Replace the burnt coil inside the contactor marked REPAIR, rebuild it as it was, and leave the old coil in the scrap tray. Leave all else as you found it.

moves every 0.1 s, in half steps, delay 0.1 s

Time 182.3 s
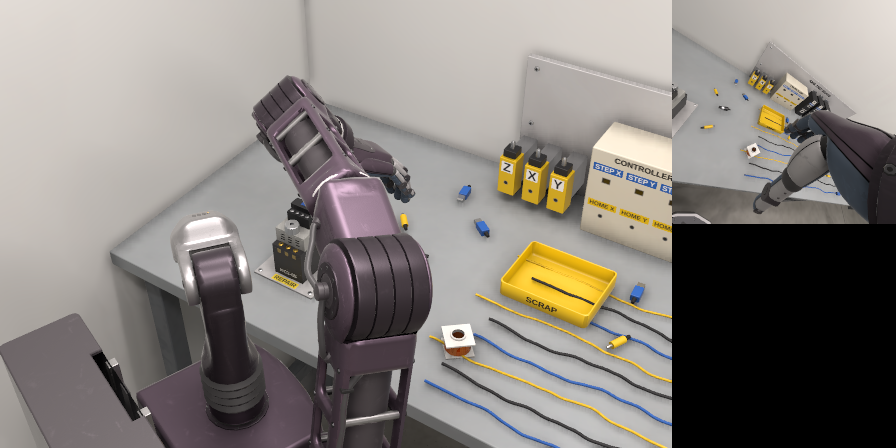C540 R499679473500600500583500556080t513490603i518589604m503590605r489590602l476588586e502641395

hold
R500496500
R500482500e500482500
R498466501e500464500
R499450503e498452501
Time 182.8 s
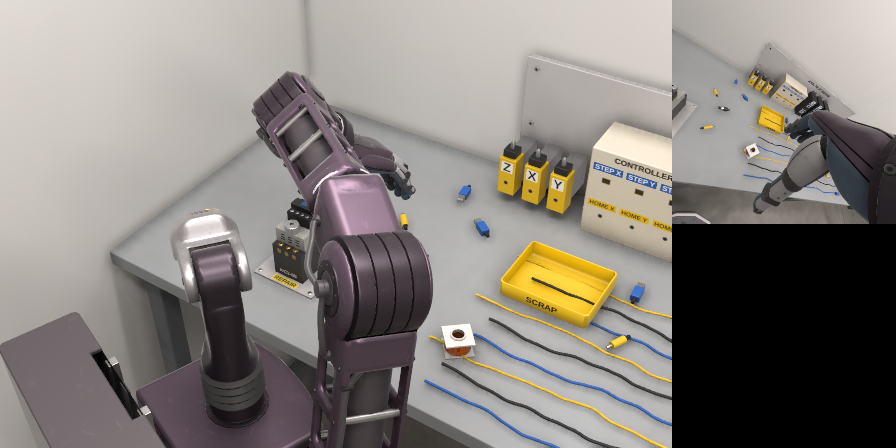C540 R499675472500600500583500556080t513490603i518589604m503590605r489590602l476588586e502638395

R499444503e498454501
R500448500e500456500
R500454500e500456500
R500458500e500456500
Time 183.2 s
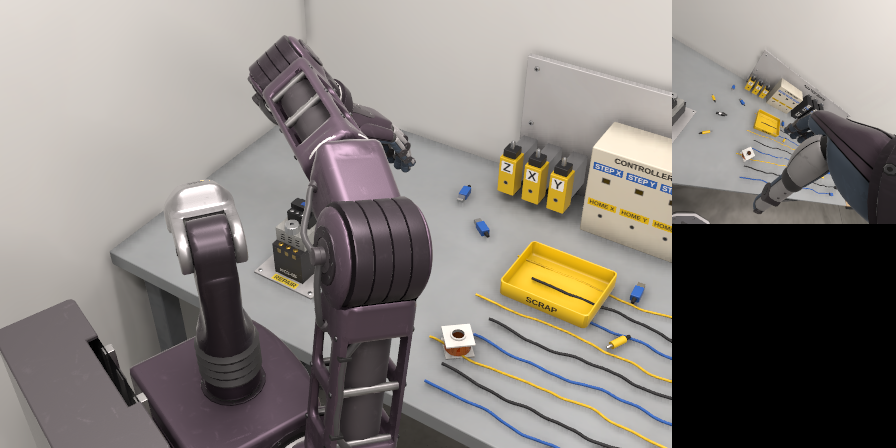C540 R499666473500600500583500556080t513490603i518589604m503590605r489590602l476588586e501631395

R498458501e500456500
R498464501e500456500
R499478503e502464499
hold
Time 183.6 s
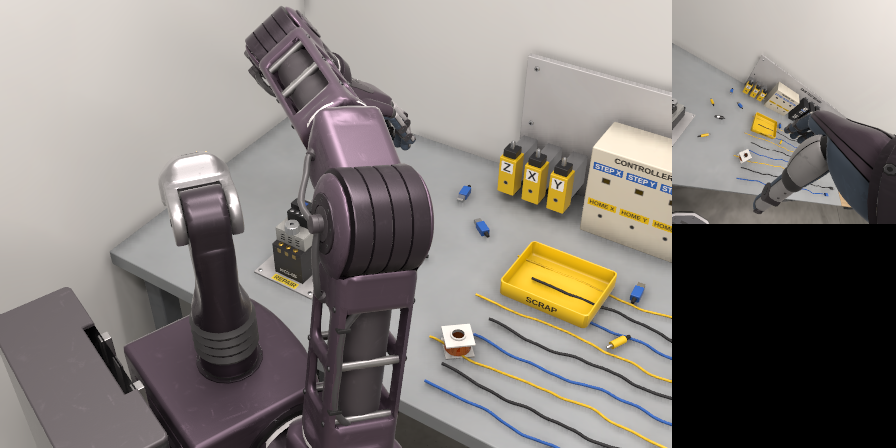C540 R499658473500600500583500556080t513490603i518589604m503590605r489590602l476588586e502622395

hold
R500500500
hold
hold
B500500501
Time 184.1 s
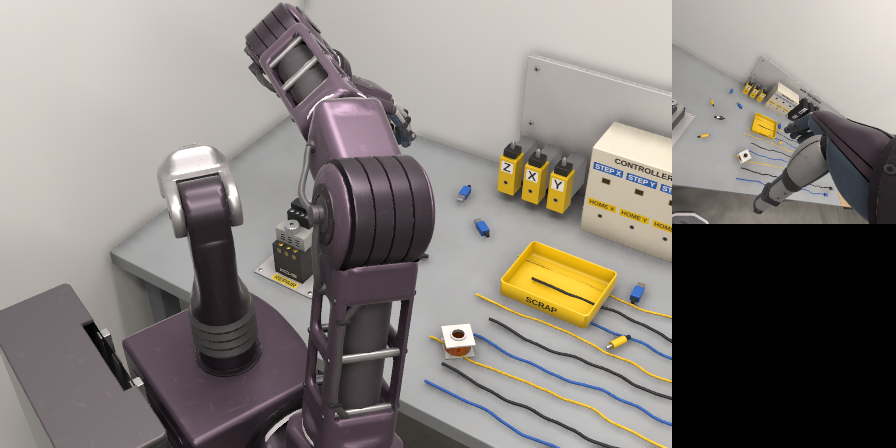C540 R499658473500600500583500556080t513490603i518589604m503590605r489590602l476588586e502620395

B500502506
B501504516
B501507527
B502510537
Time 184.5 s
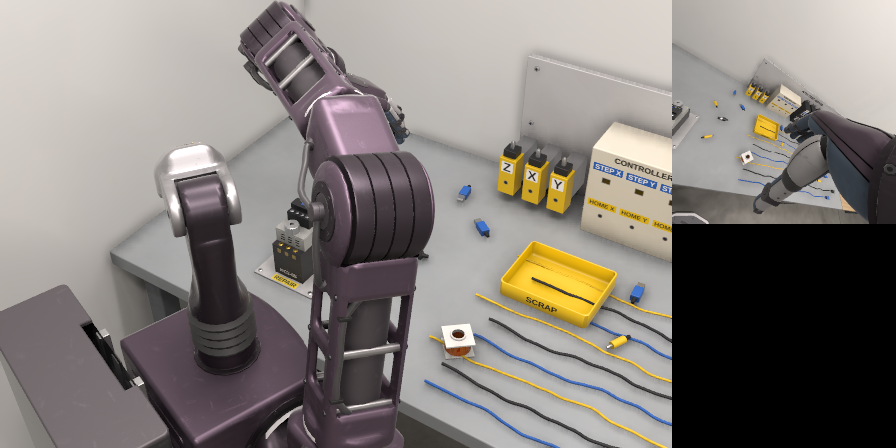C540 R497658475500600500581500559080t513490603i518589604m503590605r489590602l476588586e502620396

B502512547
B502514555
B502516563
B502518569
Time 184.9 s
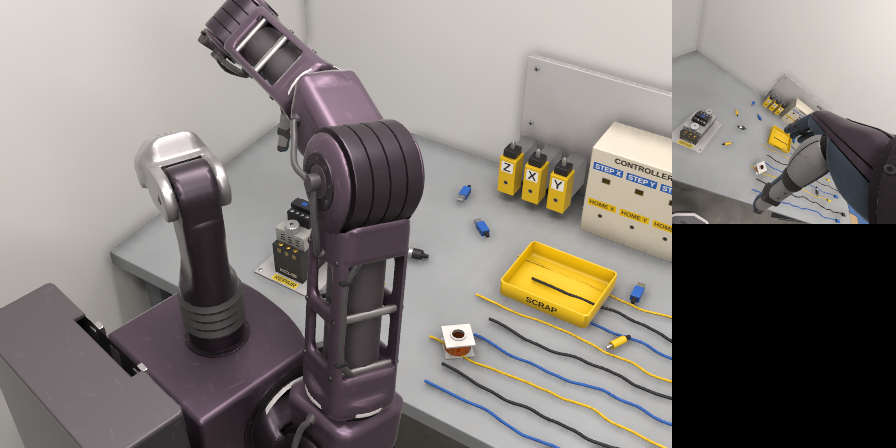C540 R483658485500600500572500570080t513490603i518589604m503590605r489590602l476588586e500620407

B503520575
B503520576
B503521579
B502521580
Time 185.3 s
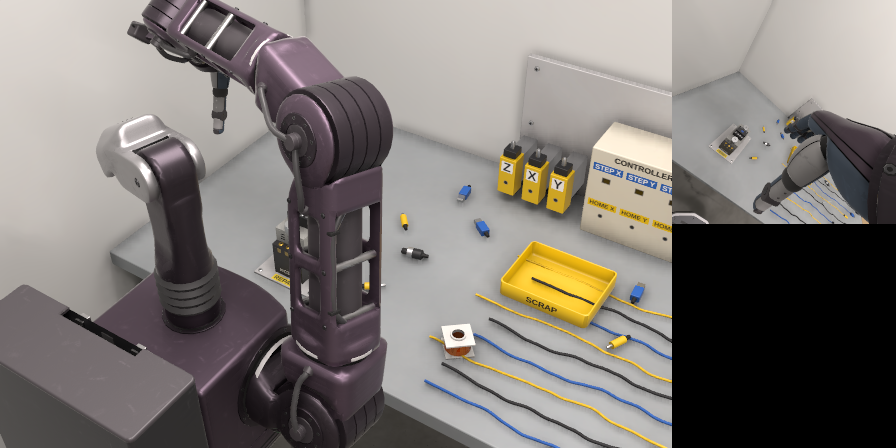C540 R460658498500600500554500584080t513490603i518589604m503590605r489590602l476588586e494620425

B502520578
B502520576
B503519573
B502517567
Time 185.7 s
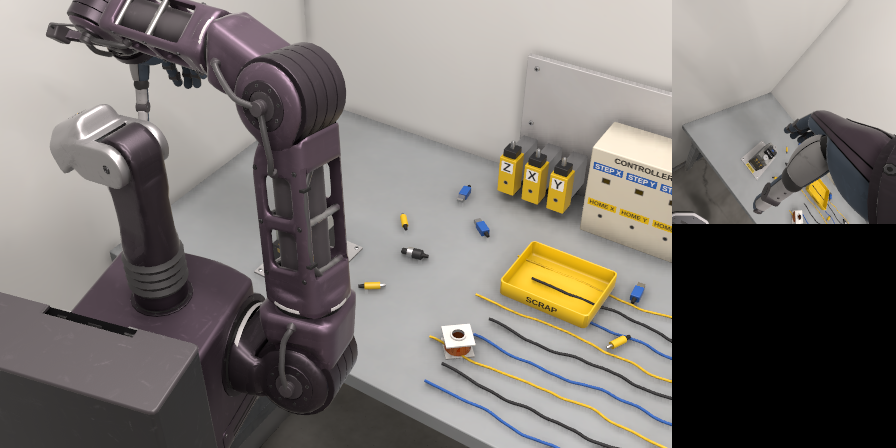C540 R429658504500600500530500595080t513490603i518589604m503590605r489590602l476588586e480620445

B502515560
B502514553
B502512544
B501509534
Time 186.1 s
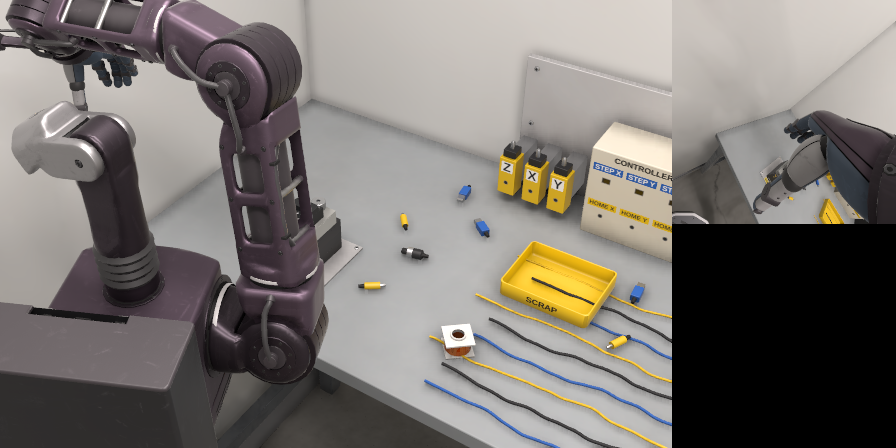C540 R412658505500600500516500599080t513490603i518589604m503590605r489590602l476588586e472620452

B501506524
B501503513
hold
hold
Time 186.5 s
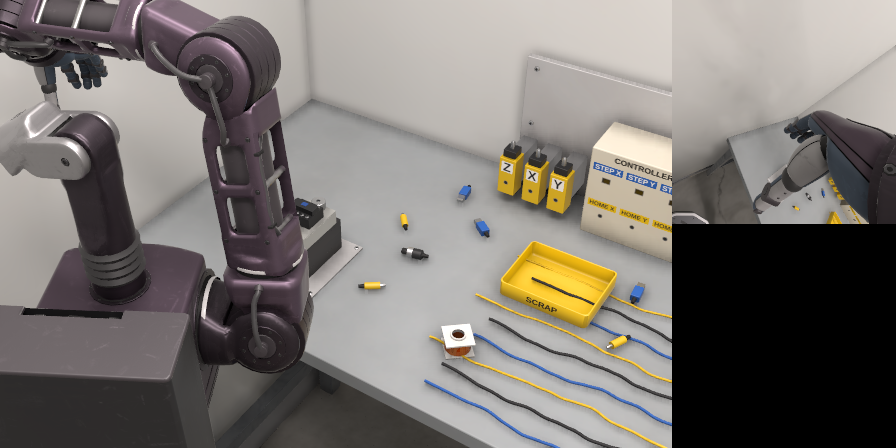C540 R405658504500600500509500600080t513490603i518589604m503590605r489590602l476588586e467620456

hold
hold
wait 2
R496504498496500505500
R490508494490502515500
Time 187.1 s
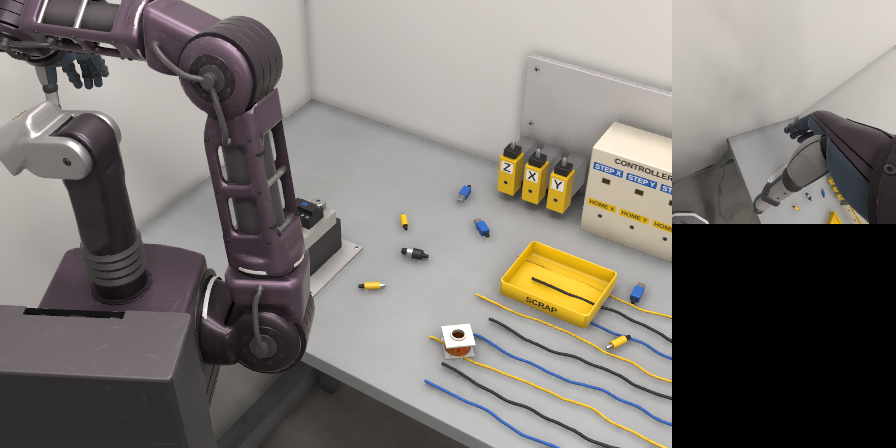C540 R405658504500600500510500600080t513490603i518589604m503590605r489590602l476588586e467620456

R483512491481504527500e519502512
R476514486470508540500e526504517
R468512481459512553500e535506524
R464506477451518563500e543510531
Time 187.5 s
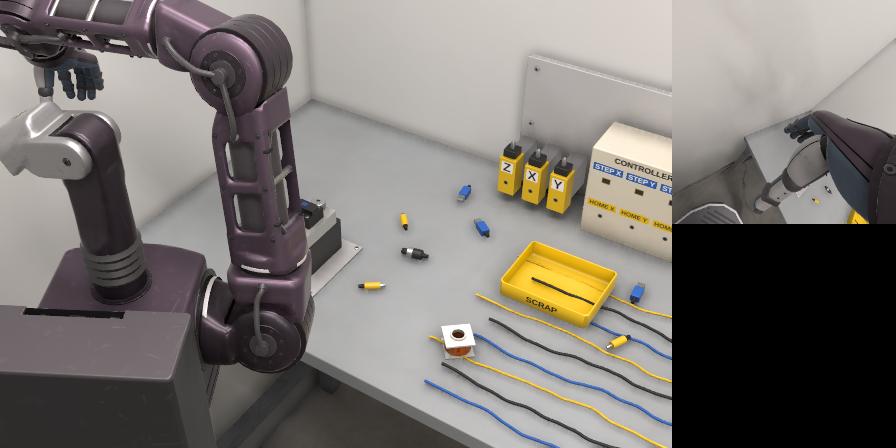C540 R401660501479597486511517598080t513490603i518589604m503590605r489590602l476588586e472621460

R459494477438526573500e551514537
R458474480427536581500e558518540
R463454491414546587500e564524544
R474434511401554589500e570532545
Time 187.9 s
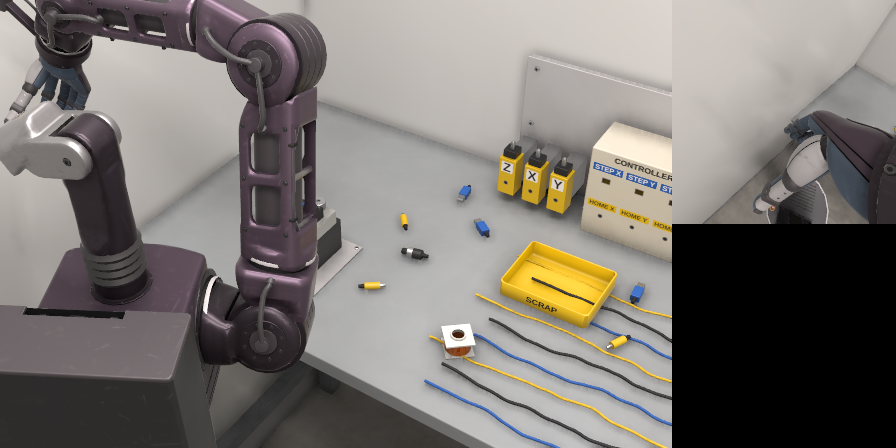C540 R392658496437568463510555583080t513490603i518589604m503590605r489590602l476588586e479623465

R491422537390562589500e573538546
R513416571378570589500e579544545
R539426604367576586500e580550542
R568450634358578582500e579556537
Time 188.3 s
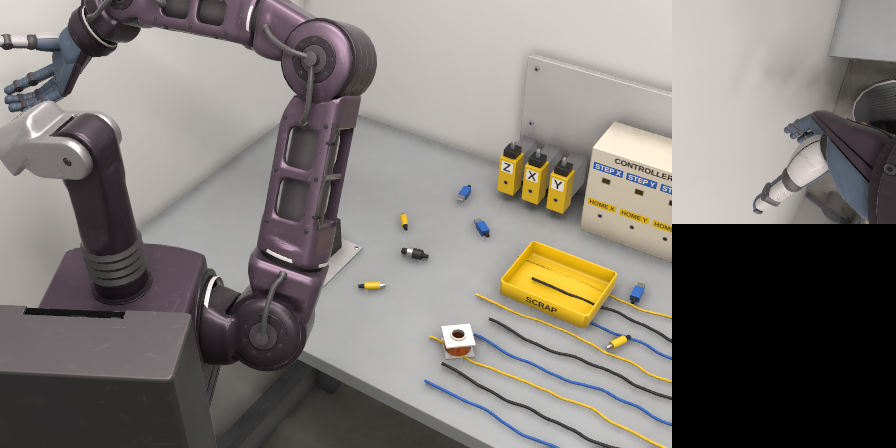C540 R389641503403489478483595525080t513490603i518589604m503590605r489590602l476588586e493630473

R594486656349580578500e579564533
R616532662344578574500e576566528
R629580652343576568500
R635626630341576561500
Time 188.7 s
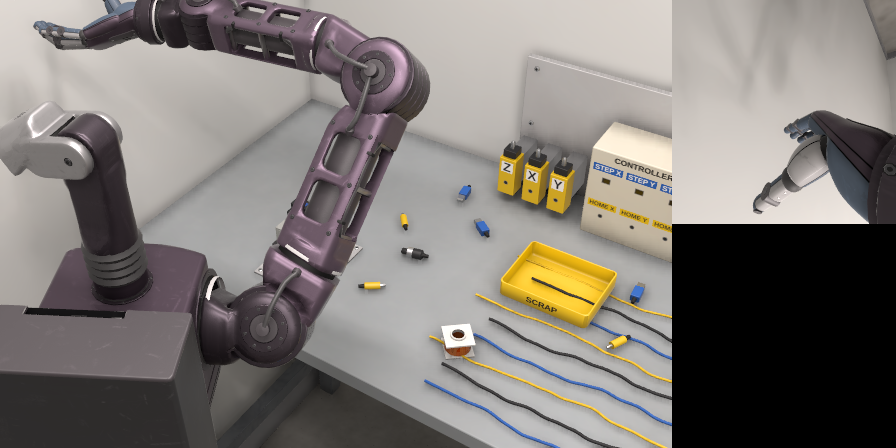C540 R411638539439463570423550460080t513490603i518589604m503590605r489590602l476588586e513645480

R633658594345572555500
R623678554351568549500e558566501
R619682519358568542500e554562494
R614666490375568531500e549552485
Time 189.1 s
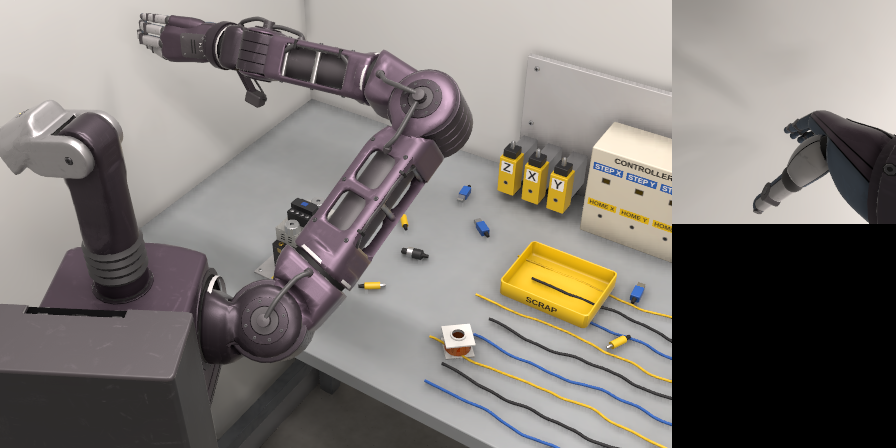C540 R437667556479531593402486483080t513490603i518589604m503590605r489590602l476588586e522655481

R608644468387566521500e543538478
R590620448400556514500e535532477
R572600437414548511500e529528479
R555580436426538508500
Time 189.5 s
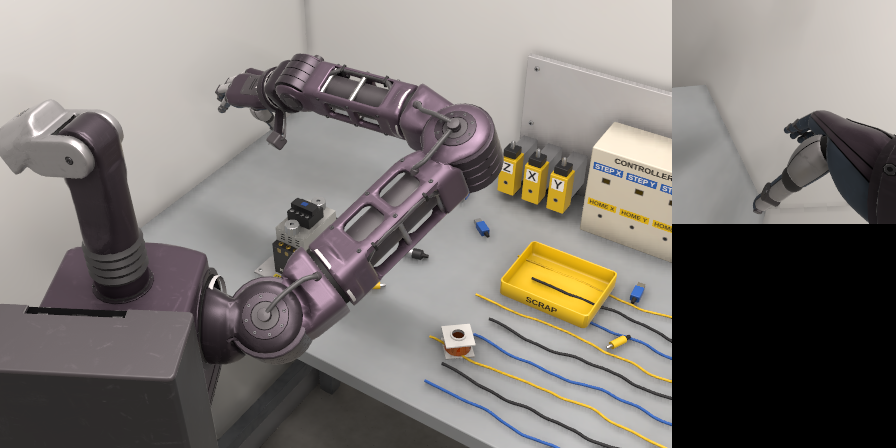C540 R461702547500592540415480548080t513490603i518589604m503590605r489590602l476588586e532666476

R541558444443530505500
R527540454455520503500
R514522469470512501500
R505508485487506501500
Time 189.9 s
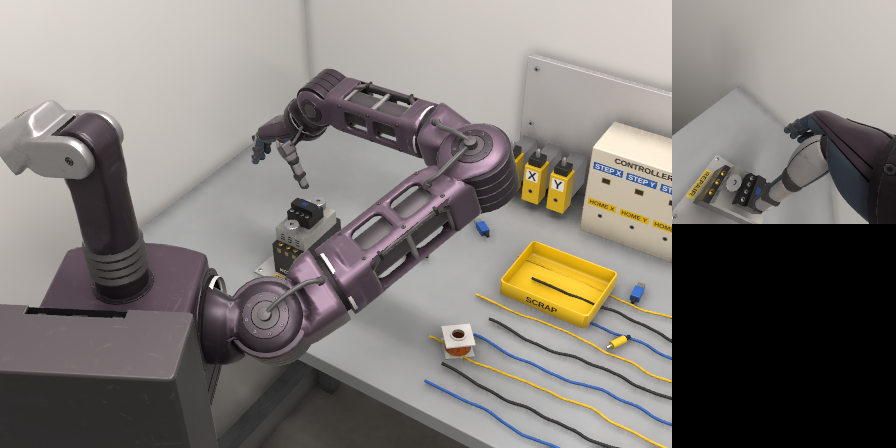C540 R468713536500600506425496567080t513490603i518589604m503590605r489590602l476588586e535668474

R500502496
hold
hold
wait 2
R496498500
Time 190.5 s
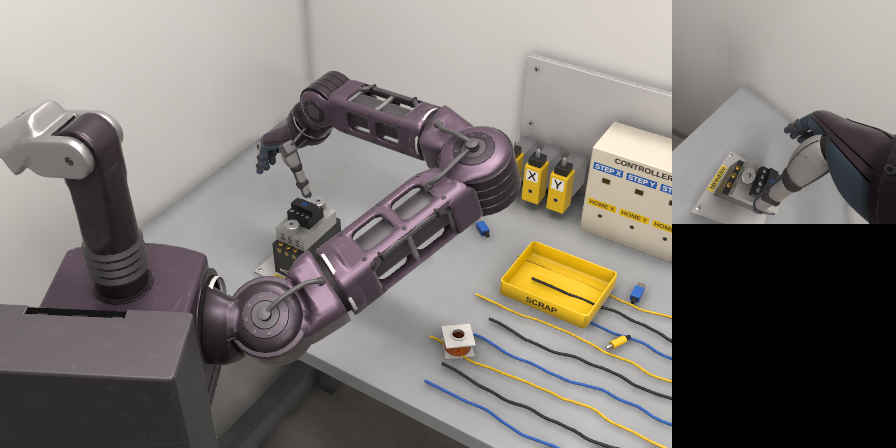C540 R469714534500600500427500569080t513490603i518589604m503590605r489590602l476588586e535669474

hold
hold
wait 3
Ri501500500r500489501l500497502
Rm501500500r500467495l501480506
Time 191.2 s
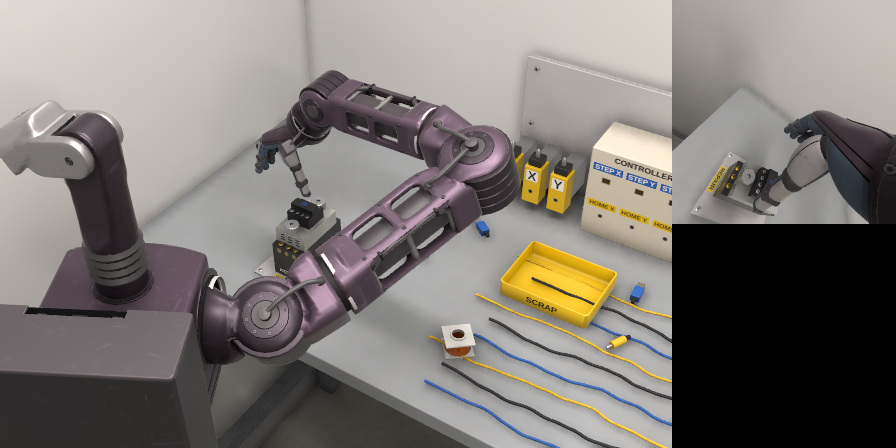C540 R469714534500600500427500569080t513490603i518589604m503590605r489590602l476588586e535668474

Ri502500500m502500500r501448473l505453495
Rr502456458l506449471
Rr502478460l504467461
Rr501496478l501491470
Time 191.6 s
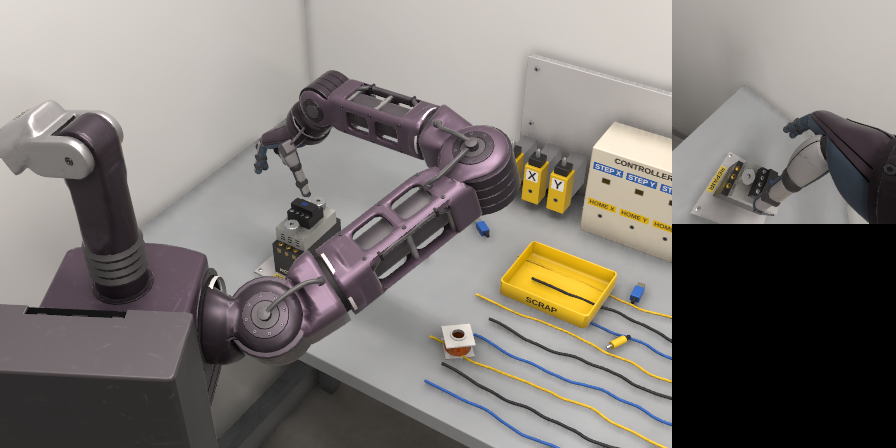C540 R469714534500600500427500569080t513490603i520589604m505590605r491535570l482535572e535668474

Rr500500492l500500489
Rt500502501i500498501m500498500r500500497l500501495
R501508495t500512501i500485501m500488500
R507522492i500486501
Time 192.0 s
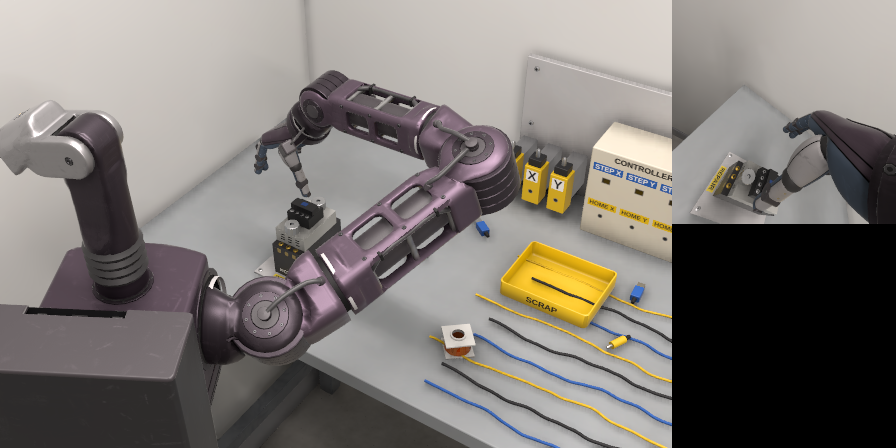C540 R469714534500600500427500569080t513491604i520588605m505588605r491534556l482533551e535668474

R508546491t500513500i500489500m500488500
R505566493t500511500i500491499m500488500
R503574494499502498500t500503500i500499500m500498500l501500500
R501568497t500503500i500499500m500499500
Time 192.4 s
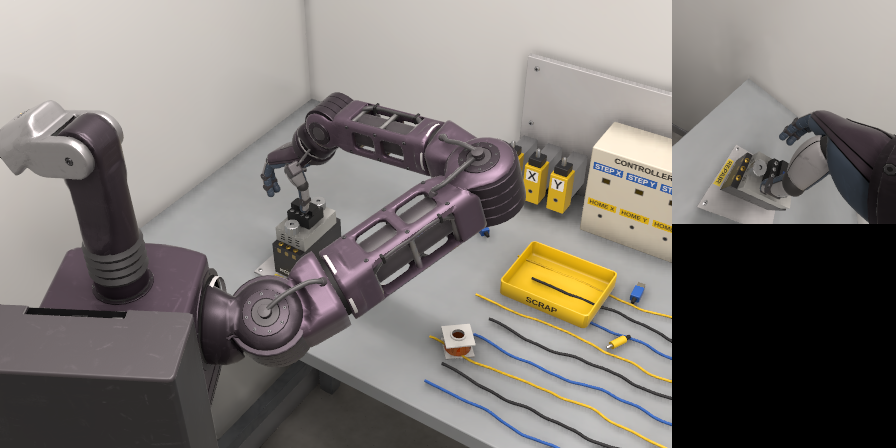C540 R471724533500600500427500569052t513506604i520571605m505572605r492534555l482533550e537672473

R499552498t500503500i500499500m500499500
R497538499t500509500i500495500m500495500r500500499l500500499
R499524498t500501500i500499500m500499500l500499500e499504503
R499518498t500502500i500499500m500499500r500500501
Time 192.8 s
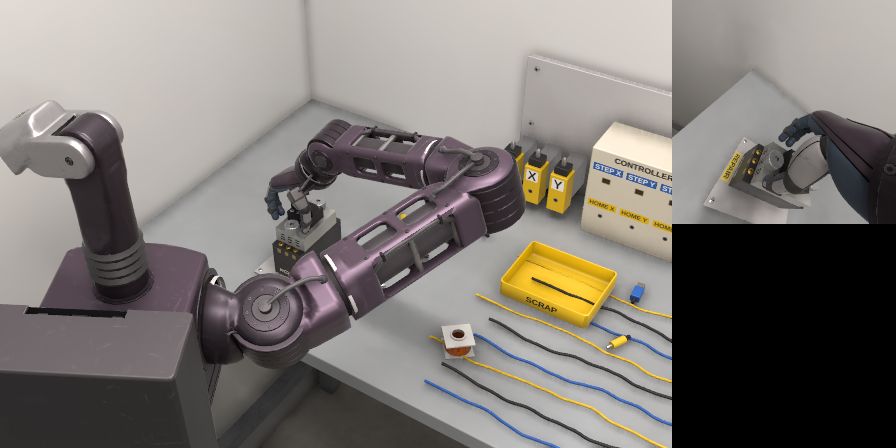C540 R471734533500600500428500569045t513512605i520569605m505570605r492534555l482533550e537677475

R497510499t500507499i500496499m500496499r500500499l500500499
R497504499t499500500i500499500m500499500r500500501l500501500
Rt500499500i500499500m500498500
Rl500500501
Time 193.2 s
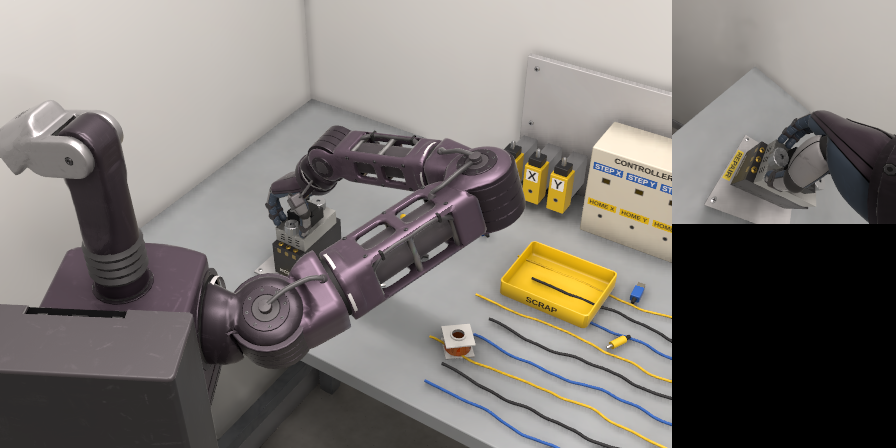C540 R471736533500600500428500569041t513514604i520567605m505569605r492534555l482533550e537677475

Rt500498500
Rt500505500i500495500m500495500
Rt500505500
Ri500495500m500495500
Rt500504500i500495500m500495500
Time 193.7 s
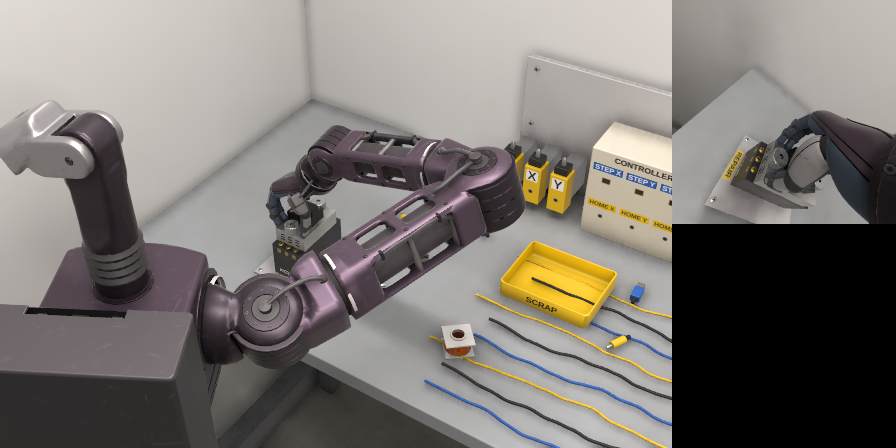C540 R471736533500600500428500569037t513515604i520564605m505565605r492534556l482533550e537677475

Rt500504500i500495500m500495500
Rt500504500i500495500m500495500
Rt500504500i500495500m500495500
Rt500504500i500495500m500495500
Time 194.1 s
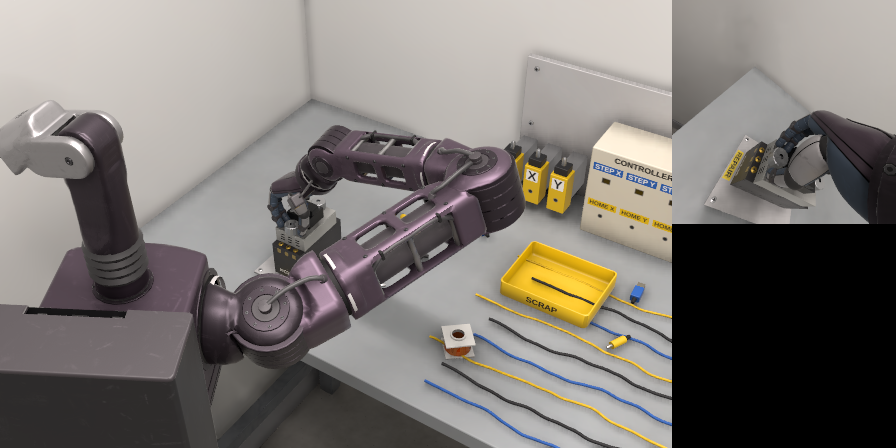C540 R471736533500600500428500569027t513519604i520558605m505559605r492534556l482533550e537677475

Rt500504500i500495500m500495500
Rt500504500i500497500m500495500
Rt500504500i500500499m500500499
Rt500507498i499495499m500496498r500500499l500500499
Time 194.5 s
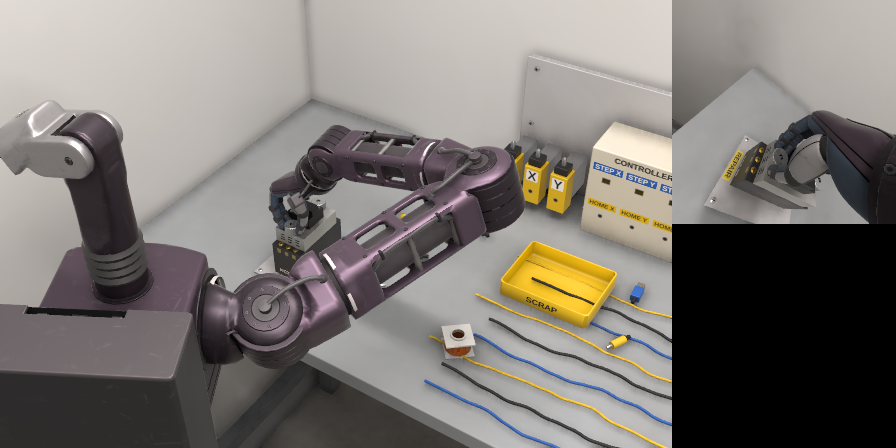C540 R471736533500600500428500569019t513523605i520554606m505555606r492534556l482533550e537677475

Rt501518494i499490497m500491496r500500498l501500498
Rt503527489i498484495m499485494r500500497
R497500499500496500500t503527488i498484494l501500498
R497498499500484500500t503527488i497484494m499485494r500500498l501500498
R497498499500472500500r500500498
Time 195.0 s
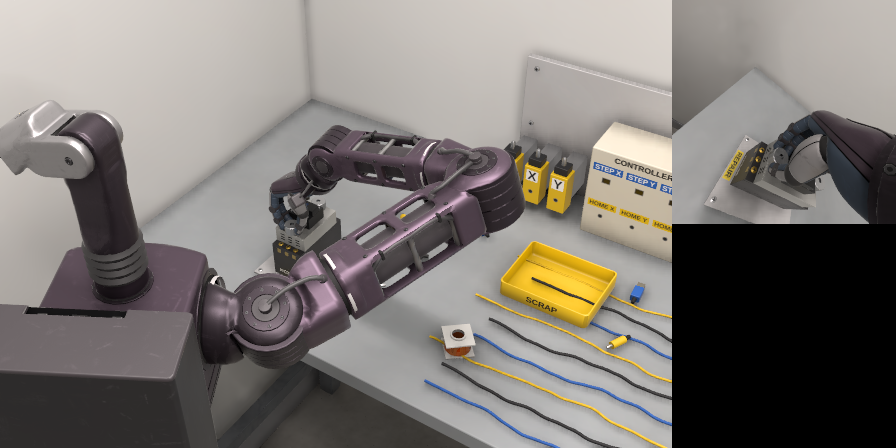C540 R471736533500600500425500566015t513525604i521553605m504553605r492533553l483533548e537677475

R497498499500466500500r500500498l500500498
R499500498500464500500r500500498l500500498
R499500498500464500500
R499500498500464500500t502527488r500500498l500500498
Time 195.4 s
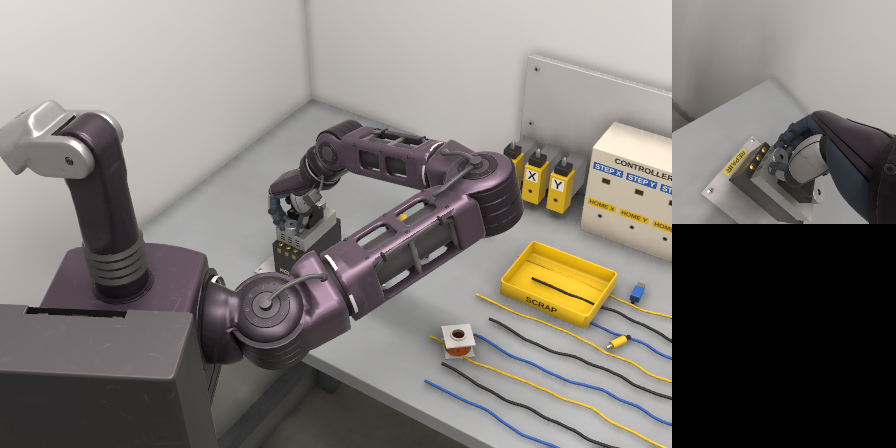C540 R471736533500600500411500547015t514525604i520553605m504553605r492533550l482533546e537680477

R497500499500464500500
R497500499500468500500
Rt501527488r500501499l500501499
R497498499502492499500
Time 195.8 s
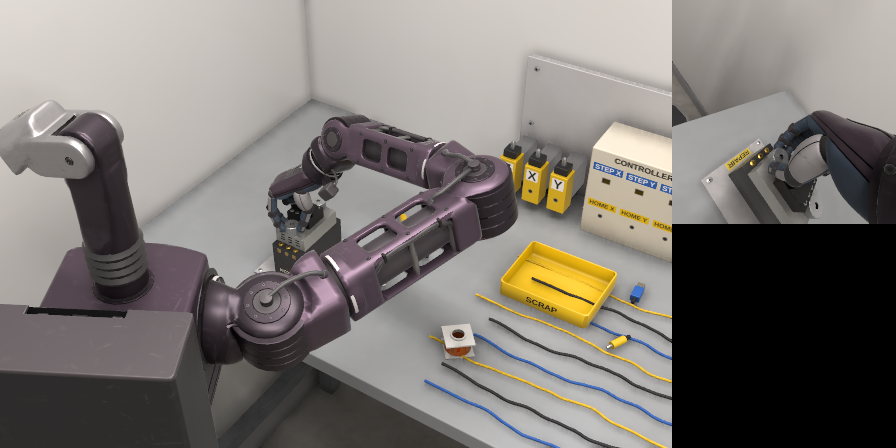C540 R471736533500600500404500528015t514525604i520553605m504553605r492533549l482533544e536683479

hold
R497500499500500500500
Rt501525490i498486495m500488494r500501499
Rt500512497i499494498m500494498
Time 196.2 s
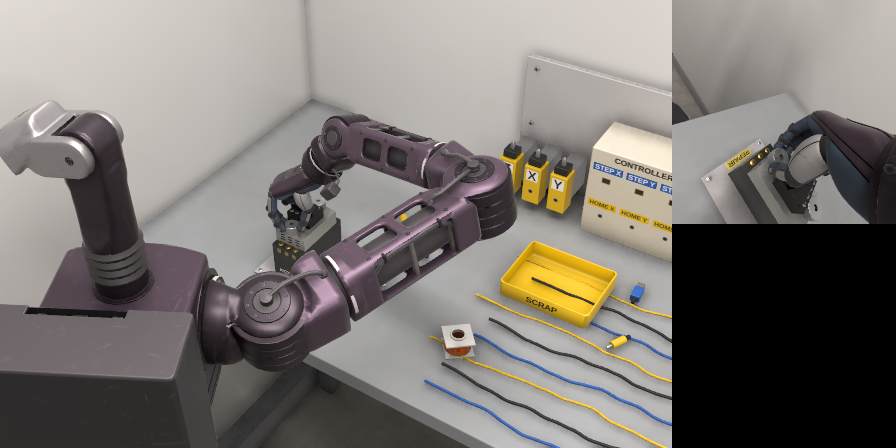C540 R471736533500600500404500527015t513525604i520553605m504553605r492534548l482534544e536683479

Rt500499500i500501500m500501500r500499500
R499498498t500498500i500503500m500503500r500499501
Rt500496500i500505500m500505500
Rt500496500i500506500m500505500r500500503l500500501
R497500499i500504500m501504500r500500503l500500503
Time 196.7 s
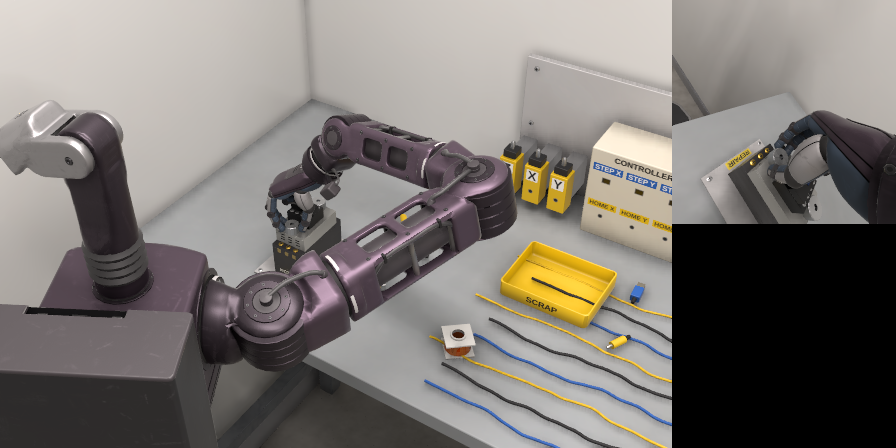C540 R471736533500600500404500527021t513522604i520556605m504556605r492534549l482534544e536683479

Rm501502500r500499503l500499504
Rr499501503l500499502
R499498498499526498500t499500500r499501503l500500501e503482489
R499498498499562498500r500500502l500500501
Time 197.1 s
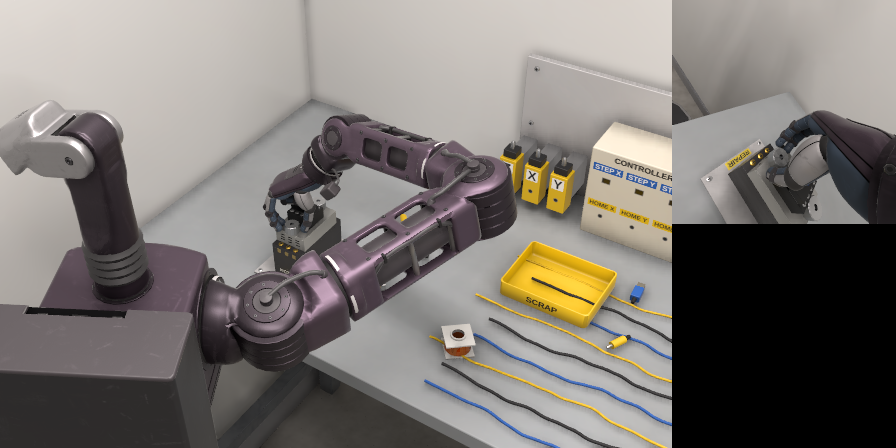C540 R471736533500600500404500527028t513519604i520560605m505560605r492533552l482533547e536683479

R513498495502554499500t500501500r500500502
R530498487503514501500l500500501
R520500467500490500500l500500501
R493502444i499495499m500496499l500500501e515502473
